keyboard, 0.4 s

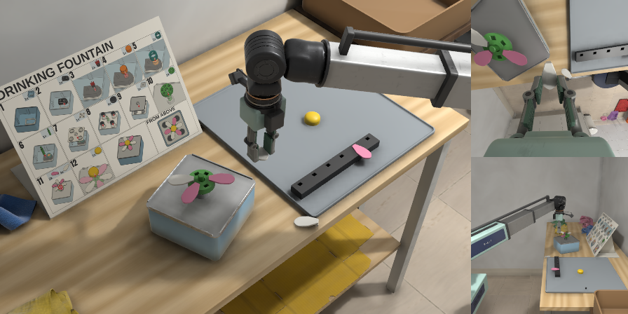R 54 908 886, 0 100 0, 83 0 56, 26. Base. Camera 1109, 0 72 69, 100 0 0

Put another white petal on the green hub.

> a62 f17 s39 e1 x26
